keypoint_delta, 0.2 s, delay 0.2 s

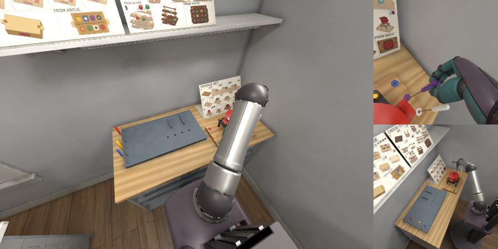R 496 608 692, 6 100 4, 73 -7 68, 2, tips 16 38 124, 24 59 126, 6 51 124, -10 38 58, -22 41 51. Base. Camera 832, 0 76 65, 100 0 0

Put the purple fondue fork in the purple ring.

R498504505504500502497501496t501509497i499494498m500498500r500500500l500500500 B500500500
